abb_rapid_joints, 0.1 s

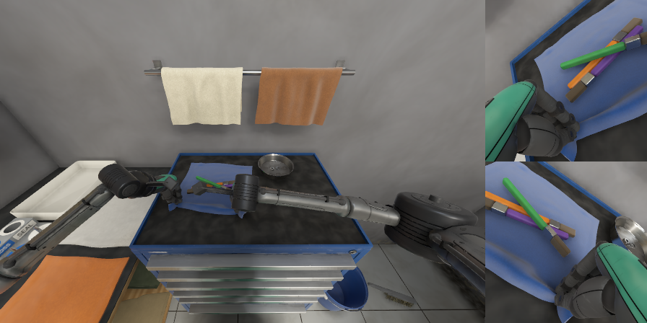R joints 64 27 -82 115 29 -90 89, 427 18 138, 1 9 -100, 100 -8 0, 0, tips 14 39 125, 19 50 125, 4 50 125, -12 47 122, -28 49 110. L joints 14 51 -19 122 40 -73 34, 453 224 138, -1 -9 -100, -100 10 0, 0, tips 16 -45 124, 24 -50 125, 4 -52 126, -12 -46 122, -27 -49 109. Torso joints 359. Base. Head 0 36. Camera 100 0 579, 79 0 -61, 0 -100 0
T_ROB_R: MoveAbsJ [64.3,27.4,-81.7,115.2,28.8,-90.1,89.3], vmax, fine, tool0;
T_ROB_R: g_MoveTo 0.0;
T_ROB_R: Set_thumb [14.2,38.9,125.5];
T_ROB_R: Set_index [18.5,50.4,125.5];
T_ROB_R: Set_middle [3.6,49.8,125.2];
T_ROB_R: Set_ring [-12.4,47.0,121.7];
T_ROB_R: Set_little [-28.0,49.3,109.5];
T_ROB_L: MoveAbsJ [14.1,51.5,-19.1,122.4,39.9,-73.0,34.2], vmax, fine, tool0;
T_ROB_L: g_MoveTo 0.0;
T_ROB_L: Set_thumb [15.9,-44.5,123.6];
T_ROB_L: Set_index [23.8,-49.7,125.5];
T_ROB_L: Set_middle [4.4,-52.2,125.5];
T_ROB_L: Set_ring [-12.5,-46.5,122.0];
T_ROB_L: Set_little [-27.2,-49.2,109.4];
Set_torso [359.5];
Set_base [0.0,0.0,0.0];
Set_head [-0.1,36.1];

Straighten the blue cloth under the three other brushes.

T_ROB_R: MoveAbsJ [64.0,27.5,-82.0,115.4,28.5,-90.0,89.6], vmax, fine, tool0;
T_ROB_R: Set_thumb [17.4,65.2,114.9];
T_ROB_R: Set_index [19.3,36.5,120.0];
T_ROB_R: Set_middle [4.8,44.3,122.8];
T_ROB_R: Set_ring [-12.4,47.6,121.6];
T_ROB_R: Set_little [-27.7,50.1,109.5];
T_ROB_L: MoveAbsJ [13.7,51.6,-19.0,122.5,39.7,-72.6,34.2], vmax, fine, tool0;
T_ROB_L: g_MoveTo 0.6;
T_ROB_L: Set_thumb [17.4,-63.1,114.8];
T_ROB_L: Set_index [19.9,-38.4,120.4];
T_ROB_L: Set_middle [4.8,-46.1,122.4];
T_ROB_L: Set_ring [-12.5,-47.2,122.0];
T_ROB_L: Set_little [-27.2,-49.1,109.4];
Set_base [0.1,0.0,0.0];
Set_head [-0.2,36.0];
